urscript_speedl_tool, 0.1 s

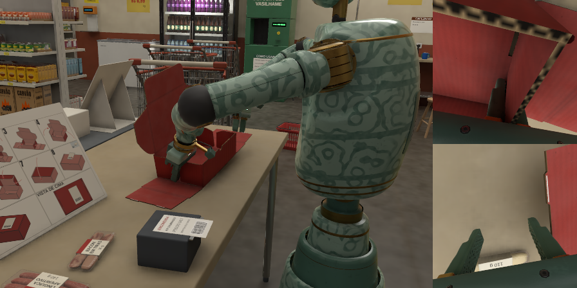R 102 454 1616, -11 97 -22, -42 -25 -87, 65. L -118 481 1197, -23 93 29, -44 17 -88, 3. Base. Camera 502, 1 29 96, 100 -2 0

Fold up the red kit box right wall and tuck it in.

speedl(in_tool([-0.001, 0.042, 0.009, -0.05, 0.00, 0.00]), a=5) # right
rq_move(105) # right
speedl(in_tool([0.000, 0.000, 0.000, 0.00, 0.00, 0.00]), a=5) # left
rq_move(255) # left
set_base([0.000, 0.000, 0.00])
